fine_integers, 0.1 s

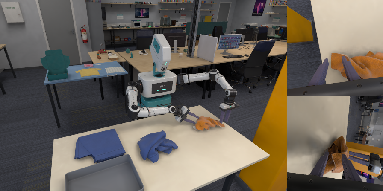R 411 181 817, 20 85 -48, 12 47 88, 46. L 513 390 815, 0 0 -100, 0 -100 0, 47. Base. Camera 1303 -677 1635, -82 35 -46, 39 92 1
41130,18104,81670,3065,25928,15369,4621,51269,39000,81508,31403,-14,48,4707,0,0,0

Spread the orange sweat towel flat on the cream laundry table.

41398,19555,81756,3085,25908,15370,4621,51276,39012,80328,31397,-19,56,4707,0,0,0
